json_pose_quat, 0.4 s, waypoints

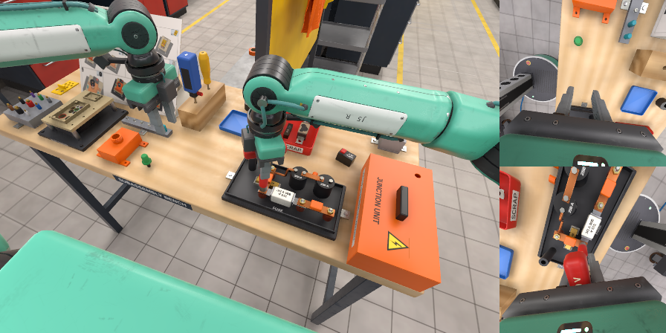R 463 108 121, 0 -1 -100, -87 -49 0, 21. L 482 355 170, -1 0 -100, 100 -7 0, 34. Base. Camera 129 27 542, 60 20 -77, 32 -95 0
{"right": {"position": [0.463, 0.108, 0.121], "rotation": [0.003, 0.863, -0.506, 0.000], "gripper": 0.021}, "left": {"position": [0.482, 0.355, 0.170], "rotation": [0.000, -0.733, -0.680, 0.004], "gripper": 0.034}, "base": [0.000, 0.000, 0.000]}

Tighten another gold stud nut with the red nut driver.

{"right": {"position": [0.464, 0.108, 0.121], "rotation": [0.001, 0.524, -0.852, 0.000], "gripper": 0.000}, "left": {"position": [0.482, 0.355, 0.169], "rotation": [0.000, -0.736, -0.677, 0.004]}}
